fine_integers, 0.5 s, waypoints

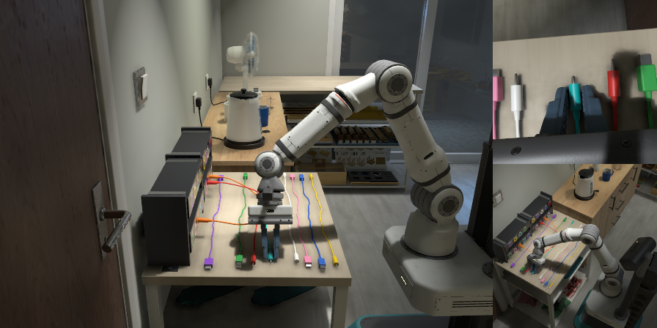R 561 205 15, 1 49 -87, 100 -4 0, 15. Base. Camera 637 1154 624, -2 -93 -36, -100 2 -1
56106,20534,1543,-19729,-18990,-5120,1543,0,0,0

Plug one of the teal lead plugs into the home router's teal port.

56198,20434,2754,-20179,-18596,-5232,0,3,0,0
